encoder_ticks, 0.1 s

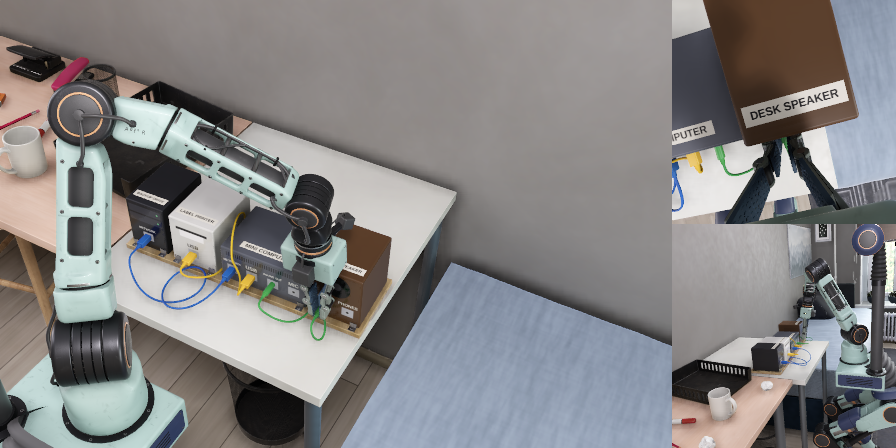R joints 142 -29 88 122 42 60 -77, 355 -223 812, 15 0 -99, 3 -100 1, 10. Torso joints 132. Base. Camera -449 -637 1815, 67 32 -66, 46 -89 4
3668,1719,3052,3438,2529,2735,1174,10,132,0,0,2048

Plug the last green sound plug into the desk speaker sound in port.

3667,1720,3050,3440,2528,2734,1173,28,132,0,0,2048
